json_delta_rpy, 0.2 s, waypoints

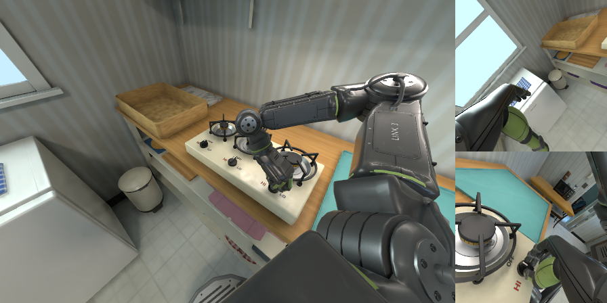R 253 -319 958, -1 -4 -100, -95 -32 3, 10, tips 14 34 124, 23 59 126, 6 59 125, -10 43 56, -22 42 51. L 303 388 1289, 0 0 -100, -100 0 0, 96, tips 15 12 123, 21 -106 124, 4 -106 125, -13 -107 122, -28 -104 102. Base. Head -32 43. Camera 91 -43 1360, 62 -38 -68, -52 -85 0

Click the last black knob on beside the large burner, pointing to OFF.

{"right": {"position": {"x": 0.0, "y": -0.3, "z": 16.3}, "grip": 0.42, "thumb": {"thumb_x": 1.1, "thumb_y": -14.4, "thumb_z": 0.8}, "index": {"index_x": -0.1, "index_y": 15.9, "index_z": -0.8}, "middle": {"middle_x": 0.0, "middle_y": 15.9, "middle_z": -0.1}, "ring": {"ring_x": 0.5, "ring_y": -2.1, "ring_z": 4.2}, "little": {"little_x": 0.5, "little_y": -1.6, "little_z": 4.6}}, "left": {"position": {"x": 0.3, "y": -0.1, "z": -0.3}}, "base": {"forward": -0.9, "left": -0.2, "turn_left": 0.0}, "head": {"pan": 0.4, "tilt": 0.0}}
